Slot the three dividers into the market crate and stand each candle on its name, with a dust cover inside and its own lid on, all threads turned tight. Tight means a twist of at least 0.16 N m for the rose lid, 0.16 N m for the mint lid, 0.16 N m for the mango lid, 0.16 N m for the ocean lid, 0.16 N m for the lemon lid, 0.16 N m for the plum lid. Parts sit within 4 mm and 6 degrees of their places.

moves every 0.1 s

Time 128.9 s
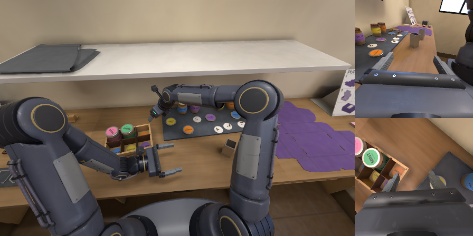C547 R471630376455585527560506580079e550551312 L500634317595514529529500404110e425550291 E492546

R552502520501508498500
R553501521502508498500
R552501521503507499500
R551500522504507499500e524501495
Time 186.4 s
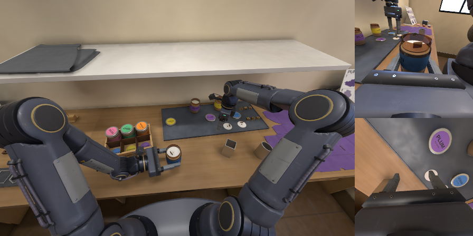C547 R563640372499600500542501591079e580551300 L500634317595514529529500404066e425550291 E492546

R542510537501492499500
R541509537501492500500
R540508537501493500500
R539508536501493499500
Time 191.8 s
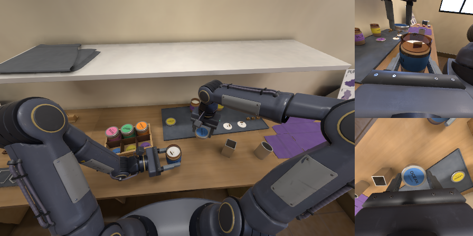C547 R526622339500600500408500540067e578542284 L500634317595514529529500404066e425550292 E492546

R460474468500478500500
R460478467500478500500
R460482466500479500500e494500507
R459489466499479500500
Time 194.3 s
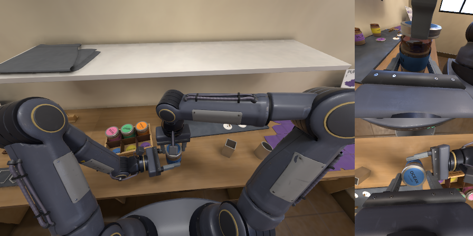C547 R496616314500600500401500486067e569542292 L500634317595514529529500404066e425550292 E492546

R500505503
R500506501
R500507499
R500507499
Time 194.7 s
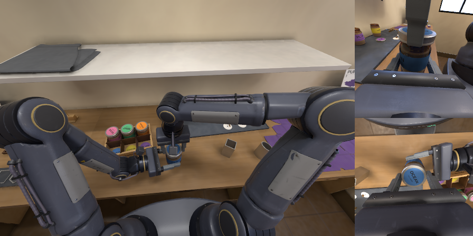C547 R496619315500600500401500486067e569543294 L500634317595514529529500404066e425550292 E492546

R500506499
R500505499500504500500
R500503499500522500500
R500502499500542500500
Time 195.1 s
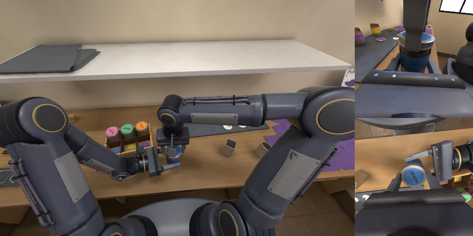C547 R496621315500600500400500498067e569543293 L500634317595514529529500404066e425550292 E492546

R500502499500554500500
R500502499500556499500
R500502499500556499500
R500502499500555500500
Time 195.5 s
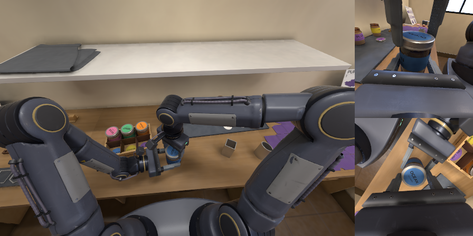C547 R495621315500600500428500569067e566540290 L500634317595514529529500404066e425550292 E492546

R500502499500556500500
R500502499500556500500
R500502500500556500500
R500502500500557500500
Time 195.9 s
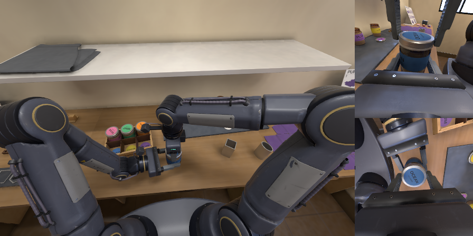C547 R495621316500600500500500600067e564539287 L500634317595514529529500404066e425550292 E492546

R501502500500556500500
R501502499500556500500
R501502499500556500500
R501502499500556500500
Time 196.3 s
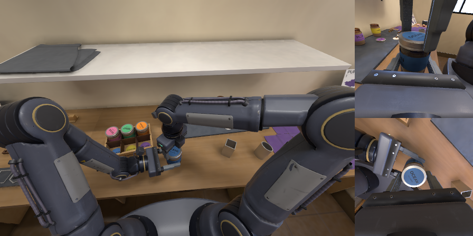C547 R495621316500600500572500569067e563537284 L500634317595514529529501404066e425550292 E492546

R501502499500556500500
R501502499500556499500
R501502499500556499500
R501503499500556500500
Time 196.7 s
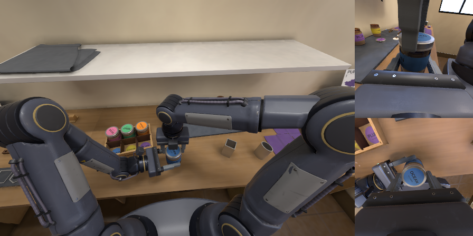C547 R496621316500600500600500495067e561536282 L500634317595514529529500404066e425550292 E492546

R502502498500556500500
R501502498500556500500 L501498499500500500500
R501502498500556499500
R501502498500556499500
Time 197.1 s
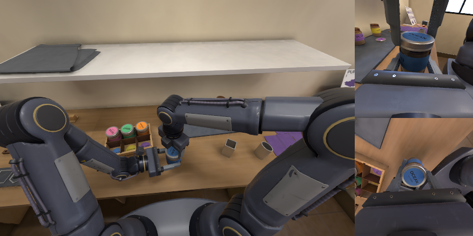C547 R496621316500600500566500425067e560536280 L500634317595514529529500404066e425550292 E492546

R501502498500556500500
R501502498500553500500
R500502498500534500500
R500502498500514500500
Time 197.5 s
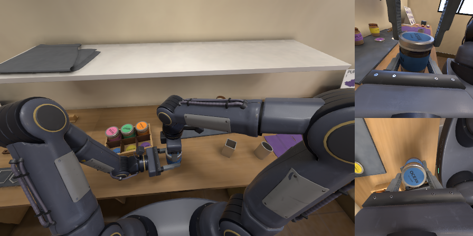C547 R496621316500600500507500400067e559535278 L500634317595514527527500404066e425550292 E492546

hold
R501501499
L499497500500497500523
hold
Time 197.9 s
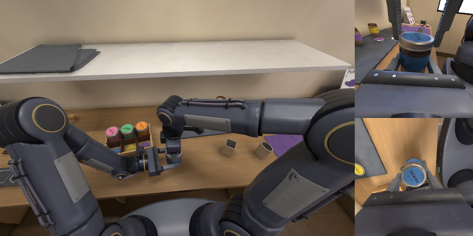C547 R496621316500600500505500400067e559535278 L500634317595515526527500404066e425550292 E492546

hold
L500498500
R500500500500502500500
hold
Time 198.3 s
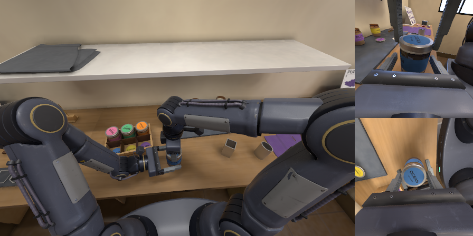C547 R496622316500600500502500400067e559535278 L500633317595514528529500404089e425550291 E492546

R500496499 L500500499500499500522
R504484500499497500500
R505470503497494500500
R498457505494489500500
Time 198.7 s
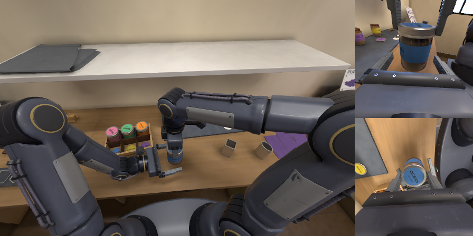C547 R497614317500600497508497400067e560535277 L500633317595514529529500404110e425550292 E492546

R487449508493486500500
R473454514498484501500e481502520
R463465521504484501500
R457482528509484501500
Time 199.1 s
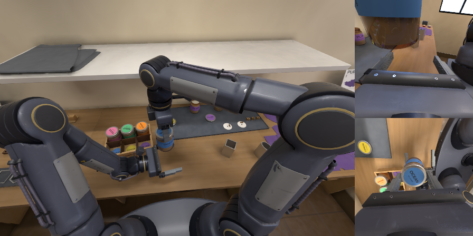C547 R485597324501600496531496405067e553536284 L500634317595514529529500404110e425550292 E492546

R452495532511484501500
R452506529510484501500
R450513525508484501500
R449519521505484500500
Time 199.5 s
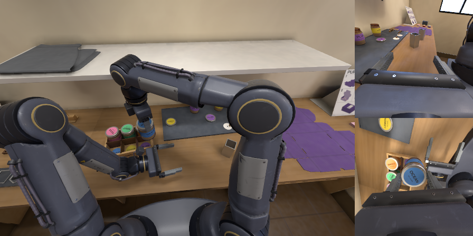C547 R464601336499600509552508415067e536540293 L500634317595514529529500404110e425550292 E492546

R450522518503484499500
R451522514502484499500
R449521511502484499500
R446513504502484499500
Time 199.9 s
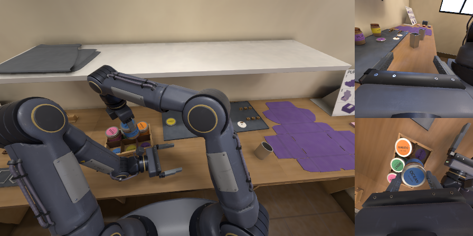C547 R443610342500599511571508430067e517550301 L500634317595514529529500404110e426550292 E492546

R445504496501484499500
R452499488498484499500
R461499482495484499500
R474505482494485499500
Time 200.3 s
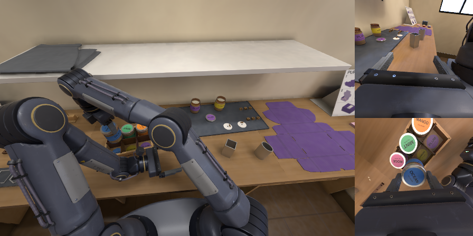C547 R424611337500600506585503448067e496565301 L500634317595514529529500404110e426550292 E492546

R482513484494485499500
R488519491495488500500
R493521497497491500500
R498516501
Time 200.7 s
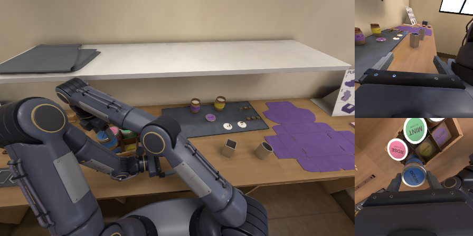C547 R419620334500600500593500462067e489573301 L500634317595514529529500404110e426550292 E492546

R500509500
hold
hold
hold
hold
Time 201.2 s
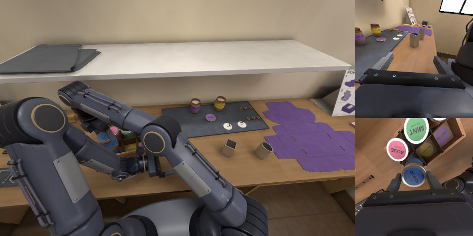C547 R419621334500600500593500462067e489573302 L500634317595514529529500404110e426550292 E492546

R502499499500499500500
hold
R501498499
hold
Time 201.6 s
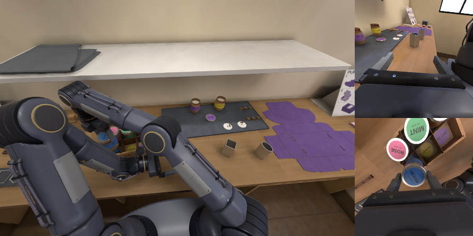C547 R419621334500600500593500463067e489573302 L500634317595514529529500404110e426550292 E492546

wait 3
R502498499
R503498499
hold
hold
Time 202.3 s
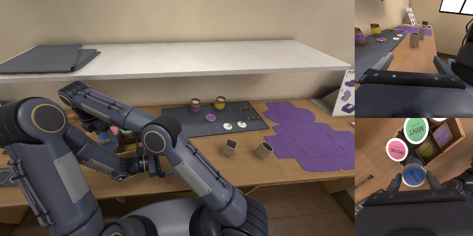C547 R419621334500600500593500463067e490573302 L500634317595514529529500404110e426550292 E492546

hold
R501502499
R501508499
R501521500
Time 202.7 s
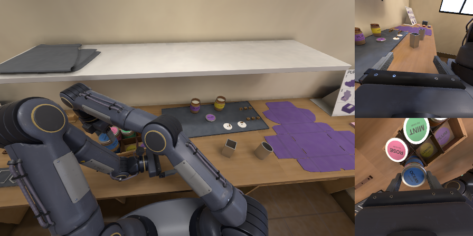C547 R419624334500600500593500463067e490573302 L500634317595514529529500404110e426550292 E492546

R501531499e506503510
R501530499e505505510
R501523499e503505507
R501514499e501503503
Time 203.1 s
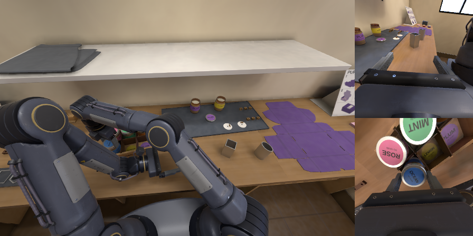C547 R419637334500600500593500463067e492574306 L500634317595514529529500404110e426550292 E492546

R501507499e500502501
R501502499
hold
hold
R501501499500500500512
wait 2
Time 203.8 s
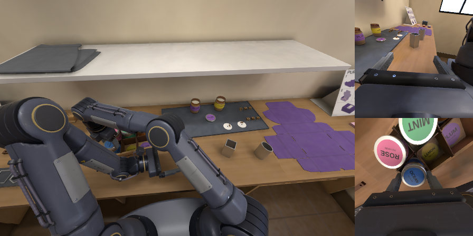C547 R419638334500600500593500463067e492574306 L500634317595514529529500404110e426550292 E492546

hold
hold
hold
R502494499
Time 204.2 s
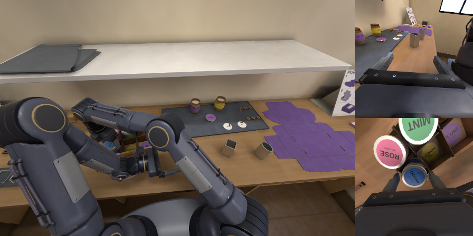C547 R419638334500600500593500463079e492574306 L500634317595514529529500404110e426550292 E492546

R502485499
R507479502500501500500
R516478508501502499500
R529484515502504498500
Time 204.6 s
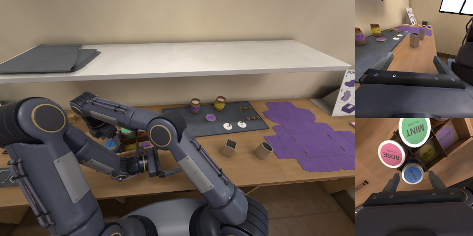C547 R422631336501600501592500461079e494571306 L500634317595514529529500404110e426550292 E492546

R540495520502506496500
R549501521503508495500
R553502518503508495500
R558499513503508495500
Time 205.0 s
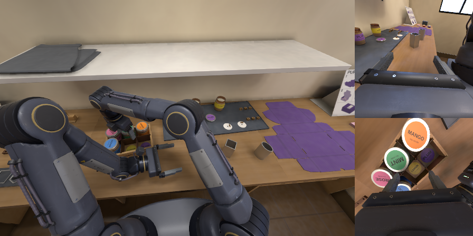C547 R440631344507600504588496452079e507562309 L500634317595514529529500404110e426550292 E492546

R559497506503508495500
R560496505504508495500e539477496
R558498508504508495500e536482496
R555503517504508495500e529489499
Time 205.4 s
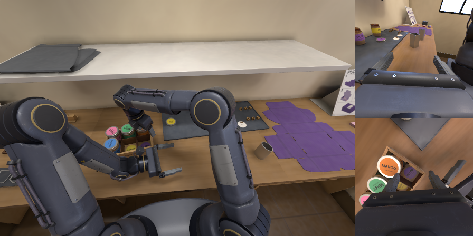C547 R465630348515599508581493442079e523552307 L500634317595514529529500404110e425550291 E492546

R548509528504508495500e518497505
R542514538504508495500e510505511
R536515543505508495500e504510515
R533514545505507495500
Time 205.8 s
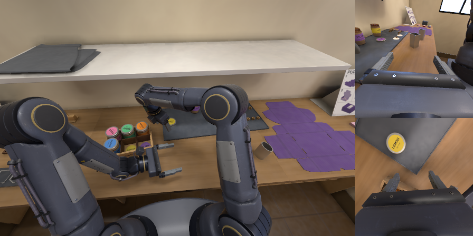C547 R483635363523597512573491432079e529553311 L500634317595514529529500404110e425550292 E492546

R531512546505507496500
R531510547505508496500
R531507547506508496500
R533503548506507496500
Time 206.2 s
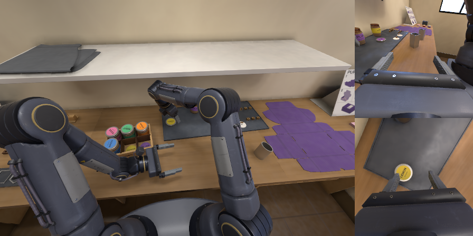C547 R496640383530594516564492424079e528560318 L500634317595514529529500404110e425550292 E492546

R535499548506507496500
R536494545506507496500
R537489543506507496500
R538482539506507496500
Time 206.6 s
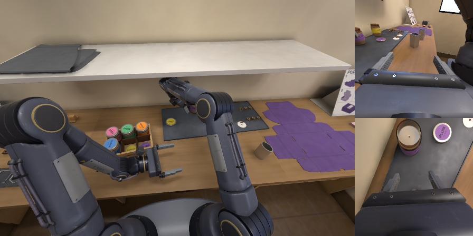C547 R511638403537591520556495417079e528569325 L500634317595514529529500404110e425550291 E492546

R540477534506507496500
R540478527506506497500
R537487518505504498500
R527495510503503498500
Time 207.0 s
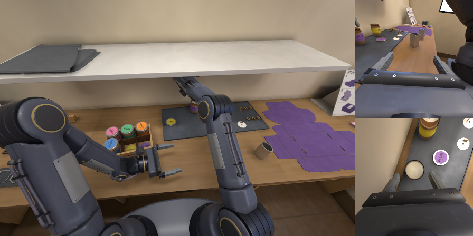C547 R527630415543587523548499412079e531573329 L500634317595514529529500404110e425550291 E492546

R513501503
R503504500
hold
hold
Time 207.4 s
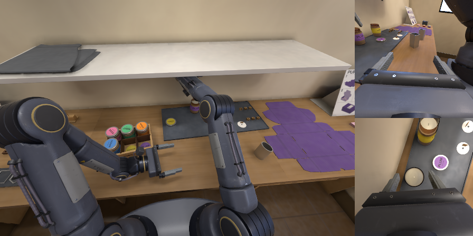C547 R530631416544587523547500412079e532574329 L500634317595514529529500404110e425550291 E492546

hold
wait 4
R499499498
hold
hold
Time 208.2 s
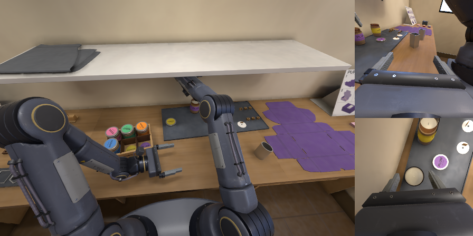C547 R530631416544587523547500412079e532574329 L500634317595514529529500404110e425550291 E492546

hold
R500504499
R500510499
R500518499
R500521499
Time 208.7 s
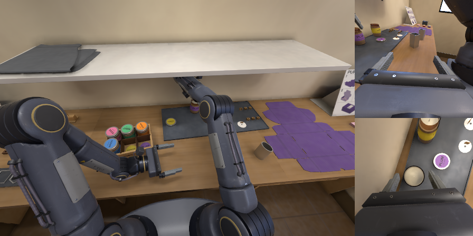C547 R530635416544587523547500412079e532574330 L500634317595514529529500404110e425550291 E492546

R500520499
R500516499
R500511499e503506503
R500506499
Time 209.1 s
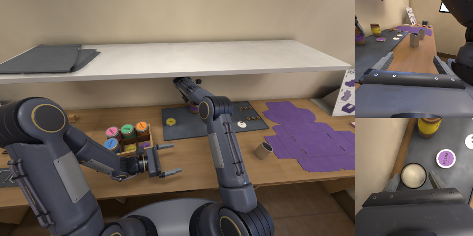C547 R530643416544587523547500412079e532576331 L500634317595514529529500404110e425550291 E492546

R501502499
hold
R501499499501500500500
R500499499501500500460
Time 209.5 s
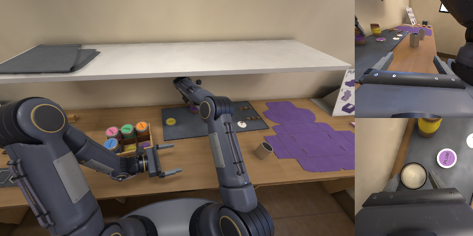C547 R530644416544587523547500412079e533576331 L500634317595514529529500404110e425550291 E492546

R500499499500500500460
R500499499500500500460
R500499499500500500460
R500499499500500500490
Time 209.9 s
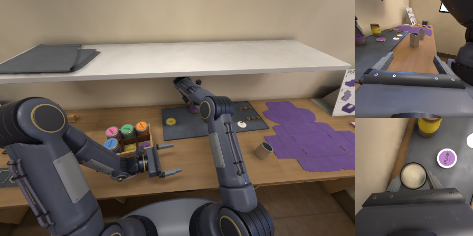C547 R530643416544587523547500412066e533576331 L500634317595514529529500404110e425550291 E492546

R500499499500500500490
R500498499500500500490
R500493499
R499488497
R495486485501499500500
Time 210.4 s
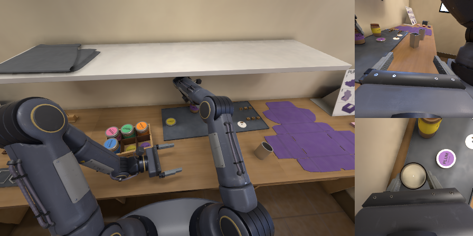C547 R530642416544587523547500412066e533576330 L500634317595514529529500404110e425550291 E492546

R489488471500497500500
R485491456500495501500
R485496449500494501500
R487497444499494500500
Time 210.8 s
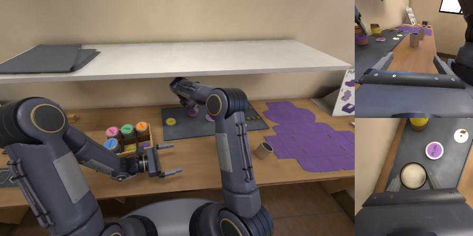C547 R524639400542587527553501415066e536560320 L500634317595514529529500404110e425550291 E492546

R488495443499494500500
R490492443499494500500e514471468
R491490444499494500500
R491488444500493500500
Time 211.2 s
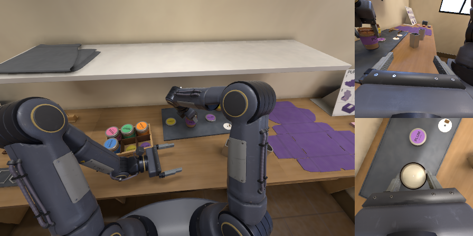C547 R520636376539587530560500420066e541547306 L500634317595514529529500404110e425550291 E492546

R491486444500493500500
R491486444499494500500
R492486444499494500500
R492487444500494500500
